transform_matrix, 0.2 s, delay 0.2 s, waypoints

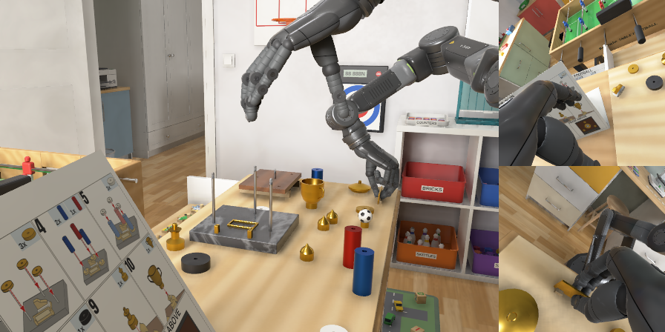R 213 -484 769, 0 0 -100, -92 39 0, 0, tips 15 41 124, 23 54 125, 6 54 125, -9 40 64, -21 39 57. L 509 31 1050, 0 0 -100, -100 0 0, 96, tips 15 12 123, 21 -106 124, 4 -106 125, -13 -107 122, -28 -104 102. Base. Camera 596 604 1125, -4 -97 -25, -100 5 0
right matrix: -0.388 -0.922 -0.002 0.213 -0.922 0.388 0.000 -0.484 0.001 0.002 -1.000 0.769; gripper: 0.000; thumb: 0.015 0.041 0.124; index: 0.023 0.054 0.125; middle: 0.006 0.054 0.125; ring: -0.009 0.040 0.064; little: -0.021 0.039 0.057
left matrix: 0.000 -1.000 -0.002 0.509 -1.000 0.000 0.002 0.031 -0.002 0.002 -1.000 1.050; gripper: 0.096; thumb: 0.015 0.012 0.123; index: 0.021 -0.106 0.124; middle: 0.004 -0.106 0.125; ring: -0.013 -0.107 0.122; little: -0.028 -0.104 0.102
base: 0.000 0.000 0.000

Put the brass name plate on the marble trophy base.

right matrix: -0.395 -0.919 -0.001 0.214 -0.919 0.395 -0.011 -0.484 0.011 -0.003 -1.000 0.775; thumb: 0.016 0.053 0.119; index: 0.022 0.048 0.123; middle: 0.006 0.047 0.122; ring: -0.010 0.040 0.062; little: -0.021 0.040 0.055
left matrix: 0.000 -1.000 -0.001 0.509 -1.000 0.000 0.001 0.031 -0.001 0.001 -1.000 1.050
